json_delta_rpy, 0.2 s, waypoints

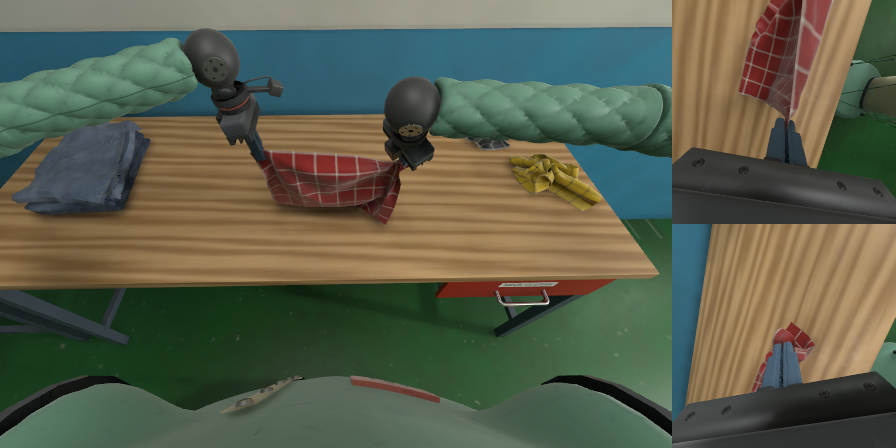R 638 -160 1044, 41 -19 -89, -82 -51 -27, 2. L 641 173 1057, 0 -17 -99, -100 -1 0, 2. Base. Head 0 54. Camera 136 1 1495, 58 0 -82, 0 -100 0

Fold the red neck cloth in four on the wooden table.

{"right": {"position": {"x": -26.5, "y": -0.6, "z": -20.7}, "rotation": {"roll": 0.1, "pitch": 0.9, "yaw": 0.0}, "grip": 0.00}, "left": {"position": {"x": -27.0, "y": -0.7, "z": -20.8}, "rotation": {"roll": 0.0, "pitch": 0.1, "yaw": -0.1}, "grip": 0.00}, "head": {"pan": 0.1, "tilt": 0.0}}
